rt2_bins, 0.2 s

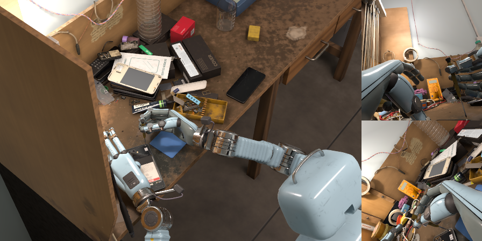R 779 0 863, 48 88 0, 85 -47 -26, 4, tips 17 76 127, 24 94 125, 7 100 128, -11 108 123, -28 111 106. L 791 80 822, 59 -55 -59, -73 -6 -68, 108, tips 15 -30 126, 25 -155 128, 6 -155 127, -9 -63 72, -21 -61 62. Camera 79 683 2145, 39 -47 -79, -77 -64 0

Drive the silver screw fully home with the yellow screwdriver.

0 128 128 128 129 128 155 255 128 128 128 128 128 128 128 128 128 128 128 128 128 128 128 128 128 128 128 128 128 0 128 128 128 128 128 128 128 128 128 128 128 128 128 128 128
